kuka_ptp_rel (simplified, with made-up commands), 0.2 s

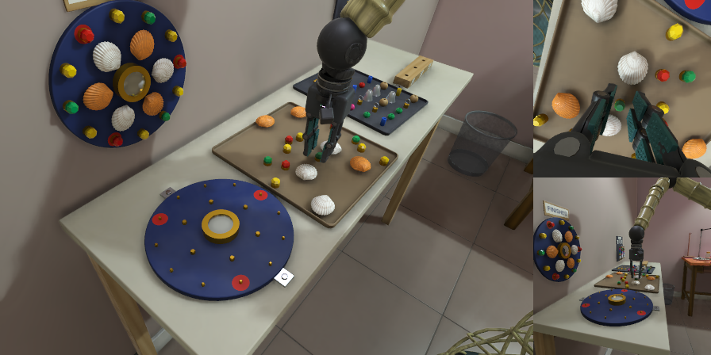R joints 131 22 20 109 -53 -37 -37, 706 -204 50, 0 1 -100, 99 -17 0, 28. Torso joints 626. Base. Camera 630 418 523, 21 -70 -69, -93 -35 6

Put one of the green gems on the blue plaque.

PTP_REL {A1 -1.14, A2 -0.44, A3 -0.32, A4 -0.36, A5 -0.37, A6 1.02, A7 0.15}
GRIP(24.5)
